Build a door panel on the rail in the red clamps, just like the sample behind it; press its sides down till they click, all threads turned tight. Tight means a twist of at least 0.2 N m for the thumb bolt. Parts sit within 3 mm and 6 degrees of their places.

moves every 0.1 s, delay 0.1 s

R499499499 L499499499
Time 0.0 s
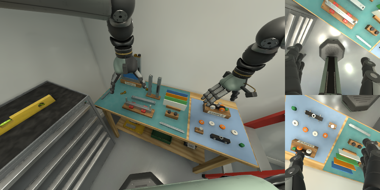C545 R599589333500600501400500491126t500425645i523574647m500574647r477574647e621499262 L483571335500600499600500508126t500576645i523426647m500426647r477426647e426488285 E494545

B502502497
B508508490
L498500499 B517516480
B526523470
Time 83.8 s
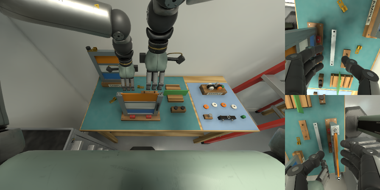C555 R511577322498600494498494400035t500473645i523526647m500526646r477526646e582490294 L481604341499600499500501600040t500529645i523472647m500472646r477473646e422505309 E500555

R556515510502500500500e540510487 L524556502e528536521
R555518510502500499500 L514557501501499499500e521537517
R555520510503499499500 L507554500
R555521510 L502542500
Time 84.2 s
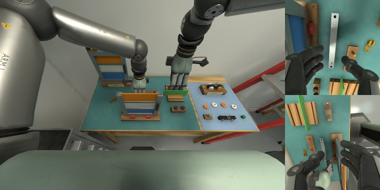C555 R539584327498600497498497400035t500473645i523526647m500526646r477526646e599493287 L495629342499600499499501600040t500529645i523472647m500472646r477473646e435519317 E500555

R554521510502500499500 L499528499
R550521509502500499500 L499513499
R547521508502500499500
R536517506
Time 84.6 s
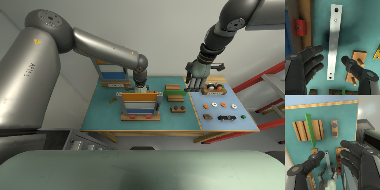C555 R563594332499600500499499400035t500473645i523526647m500526646r477526646e614502281 L496643342500600499498501600040t500529645i523472647m500472646r477473646e438528320 E500555

R524512504 L498499499
R511505502
hold
R499499499
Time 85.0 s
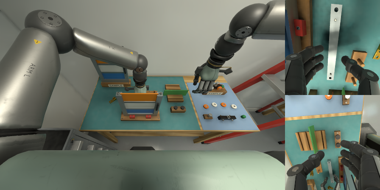C555 R575600334499600500499500400035t500472645i523526647m500526646r477526646e620508279 L496643342500600499498501600040t500529645i523472647m500472646r477473646e437528320 E500555

hold
hold
hold
R498498499
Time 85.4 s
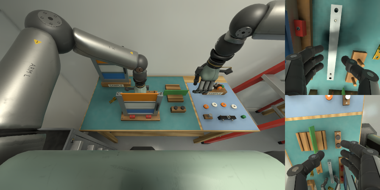C555 R575600334499600501499501400035t500472645i523526647m500526646r477526646e620508279 L496643342500600499498501600040t500529645i523472647m500472646r477473646e438528320 E500555

R496498500 L498500499
hold
hold
hold
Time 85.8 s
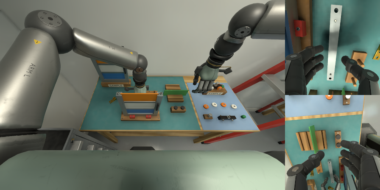C555 R574600335500600501499501400035t500472645i523526647m500526646r477526646e620507279 L496643342500600499498501600040t500529645i523472647m500472646r477473646e438528320 E500555

hold
L499509499
L499520499
R499499499 L499526499
L499524500
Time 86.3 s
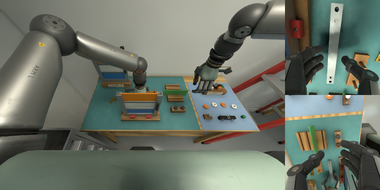C555 R575600335499600501499501400035t500473645i523526647m500526646r477526646e620507279 L496648342500600499498501600040t500529645i523472647m500472646r477473646e438531321 E500555

L499519499
L500512499500500500500
L499506498
hold
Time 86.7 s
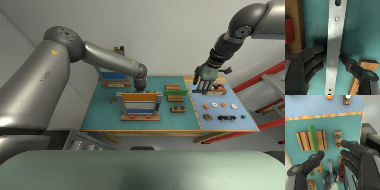C555 R575600335500600501499501400035t500472645i523526647m500526646r477526646e620507279 L496656342500600499498501600040t500529645i523472647m500472646r477473646e440538322 E500555

L499500499
hold
Lt500498500i500502500m500501500r500501500
Lt500495500i500505500m500505500r500504500
Lt500491500i500509500m500508500r500508500
Lt500488500i500511500m500511500r500510500
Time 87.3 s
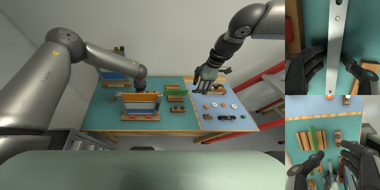C555 R575600335499600501499501400035t500472645i523526647m500526646r477526646e620507279 L496657342500600499498501600038t500529645i523473647m500473646r477474646e440538322 E500555

Lt500493498i500503499m500503499r500502499
Lt500480492i500509497m500510497r500509497
Lt500470485i500516494m500516494r500516495
Lt500470484i500517494m500517494r500517495
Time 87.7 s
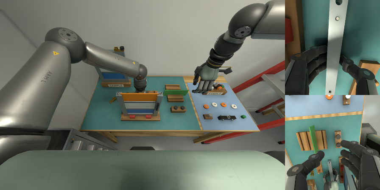C555 R575600335500600501499501400035t500473645i523526647m500526646r477526646e620507279 L496657342500600499498501600023t500521645i523481646m500481646r477480646e440538322 E500555

Lt500472486
hold
hold
L499485499
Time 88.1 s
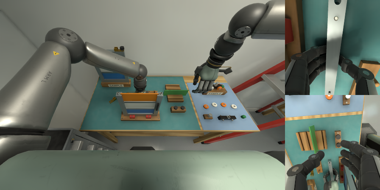C555 R575600335499600501499501400035t500473645i523526647m500526646r477526646e620507279 L496657342500600499498501600018t500518643i523482646m500482646r477482646e440538322 E500555

L499470499e498479497
L500456499e496469494
L499446498
L499442496499501500500
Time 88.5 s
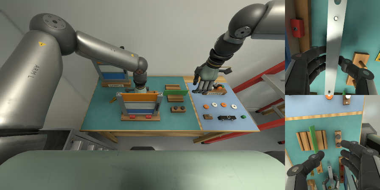C555 R575600334499600500499500400035t500473645i523526647m500526646r477526646e620507279 L496643342500600499498501600018t500518643i523482646m500482646r477482646e438530321 E500555

L500440495
L499440494499501500500
L499441492e494465484
L499440490499501500500e495465482
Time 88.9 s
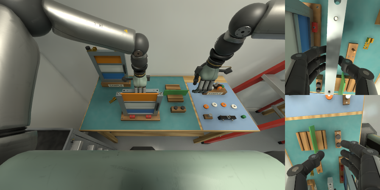C555 R575600335499600500499500400035t500473645i523526647m500526646r477526646e620507279 L496617340500600498500502600018t500518643i523482646m500482646r477482646e433514315 E500555

L499441486r500517493e495468482
L499442483499501500500e494470481
L498444478e493471479
L498451470499500500500e491475479
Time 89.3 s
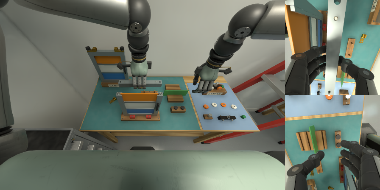C555 R575600335499600500499500400035t500473645i523526647m500526646r477526646e620507279 L496592334500600498501502600018t500518643i523482646m500482646r477482646e430500307 E500555

L498461464499500500500e490481481
L497482464499501500500e490491490
L497502468e492500499
L498515481e497507506
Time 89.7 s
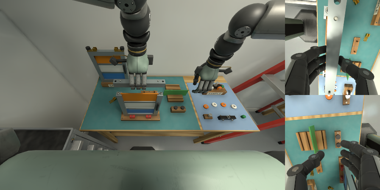C555 R575600335499600501499501400035t500473645i523526647m500526646r477526646e620508279 L495580320500600497502503600018t500518643i523482646m500482646r477482646e425491299 E500555

L499519493e500510508
L499512498e502507506
L499503499e501503502
Le501501501
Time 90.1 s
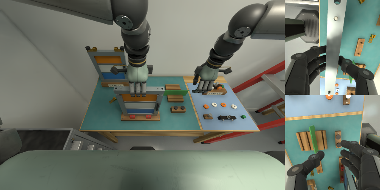C555 R575600335499600500499500400035t500473645i523526647m500526646r477526646e620508279 L495586316500600496502504600018t500518643i523482646m500482646r477482646e424494301 E500555

hold
L499499499
L499500500499500499500
L499501500498500499500
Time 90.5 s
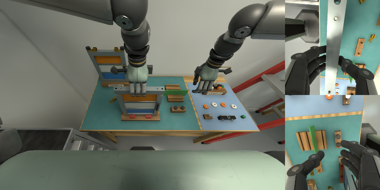C555 R575600335499600501499501400035t500473645i523526647m500526646r477526646e620507279 L495586317500600496502504600018t500518643i523482646m500482646r477482646e424494302 E500555

L499502500
L499503499
L499504498
L499505498
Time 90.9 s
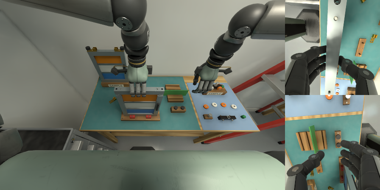C555 R575600335500600501499501400035t500473645i523526647m500526646r477526646e620507279 L495587317500600495502505600018t500518643i523482646m500482646r477482646e423495302 E500555

L499505499
L499506499
Lt500473487m500517494
hold
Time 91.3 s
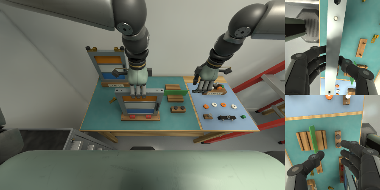C555 R575600335499600501499501400035t500472645i523526647m500526646r477526646e620508279 L495590317501600495502505600018t500518643i523482646m500482646r477482646e424497303 E500555

hold
L499502499t500481492i500505498m500513496r500505498
Lt500495502i500493503m500497503r500489504
Lt500524508i500453504m500471506r500458505
Lt500548505i500427491m500461504r500433494
Lt500550501i500430481m500458499r500430481
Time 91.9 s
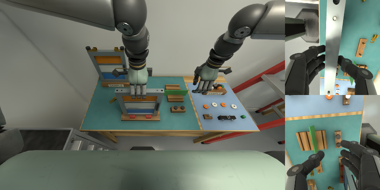C555 R575600335500600501499501400035t500472645i523526647m500526646r477526646e620508279 L495590317501600495502505600027t500520646i523470650m500475650r477469650e424497304 E500555

Lt500539495m500469495
Lt500523494i500482487m500479495r500478486
Lt500510497i500491493r500491493
Lt500506498
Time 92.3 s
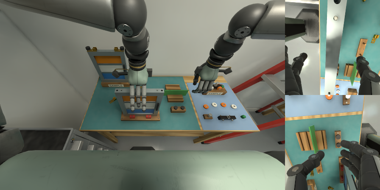C555 R575600335499600501499501400035t500473645i523526647m500526646r477526646e620507279 L495590317500600495502505600120t500569647i523402633m500431648r477402633e424497304 E500555

R492501503 L498492499t500500498m500503499
R480505510 L498479499t500496499m500508500
R466509518 L494465502500497499500t500492499m500510500
R454513525 L485456508500494500500t500491499m500510500e491475474
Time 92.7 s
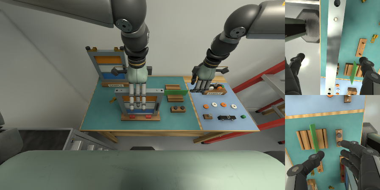C555 R571601337499600501499501400035t500472645i523526647m500526646r477526646e617507283 L495586317500600495502505600123t500571646i523397629m500431647r477399631e423495302 E500555

R446516529501501500500 L472457517500492500500t500491500m500511500e488472468
R445517530 L460468525501490500500t500492500m500511500e482482475
R445518531501501500500 L452485530501488500500t500493500m500511500e480490481
R445520531500501500500 L449501533501487501500t500494500m500511500e481499489
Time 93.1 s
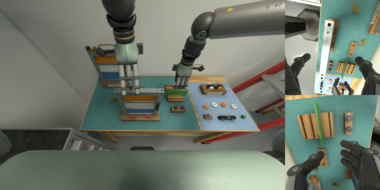C555 R553607348500600501498501400035t500473645i523526647m500526646r477526646e599508300 L487571323501600495492505600102t500562645i523397629m500442647r477399631e416485291 E500555

R445520531500502500500 L449515533501486501500t500493499m500511499e480509500
R447521530 L452527531501485501500t500493500m500511500e479517508
R448522529501501501500 L458536526501485501500t500492499m500511500e480523514
R448523529501501501500 L463543523501485501500t500491499m500512500e480529517
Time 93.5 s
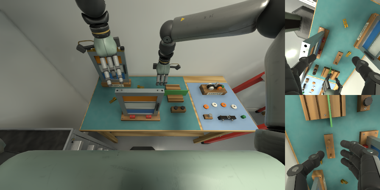C555 R530616362501600500496500400035t500472645i523526647m500526646r477526646e575515313 L466573337502600496473504596081t500554645i523397629m500456646r477399631e407488289 E500555

R450524529501501500500 L469549519501486501500t500491500m500512500
R451528528501501500500 L474553516501486501500t500491500m500510500
R456531526501501500500 L480556512502487501500t500491500m500505500e488537520
R464535522501502500500 L486558508502488501500t500490500m500504500e489540520
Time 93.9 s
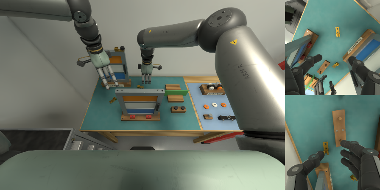C555 R505628377501600500494500400035t500472645i523526647m500526646r477526646e547529319 L449596348501600497450503586057t500545645i523397629m500470647r477399631e400501296 E500555

R474534516 L491558505501490501500t500489500m500502500e494540520
R488528507 L496559502501492501500t500489500e497541519
R499518501 L500559500501494501500t500494499i500501501m500511497r500499499e497546517
R503508499 L501558499t500499500i500501500m500501500r500498498e499545515
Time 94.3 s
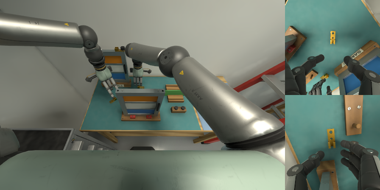C555 R493642384501600500493500400035t500472645i523526647m500526646r477526646e525549315 L445619351501600498438502578044t500535645i523397629m500474647r477399631e396519304 E500555

L501548499t500498500m500498500e502533511
R502499498 L501535498t500497500i500499499e504522508
L500521498i500496496
Li500496496
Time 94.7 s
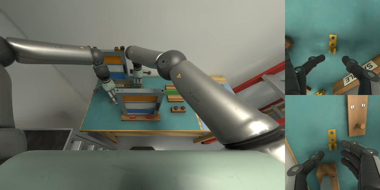C555 R493645385501600501493501400035t500472645i523526647m500526646r477526646e524551315 L444644351500600499435501576037t500530645i523401632m500475646r477399631e396533309 E500555

L501500499
Li500498498
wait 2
L501499499
R503499497 L502499499
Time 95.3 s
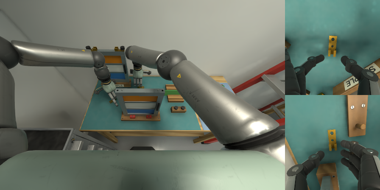C555 R493645385501600501493501400035t500472645i523526647m500526646r477526646e525551315 L444646351500600499435501576037t500528645i523401632m500474646r477399631e397535309 E500555

R504499496
hold
hold
L501499499
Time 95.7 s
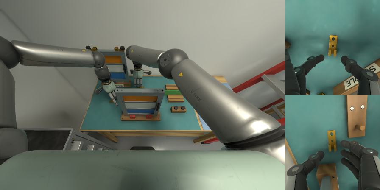C555 R493645384501600501493501400035t500472645i523526647m500526646r477526646e526550316 L444646351500600499435501576037t500528645i523401632m500474646r477399631e397535309 E500555

hold
R502504497 L501502499
R502515498500499501500 L502510499
R501523498 L502517500
R500522498500500501500 L501519500
R500514498500500501500e492521494 L501516499
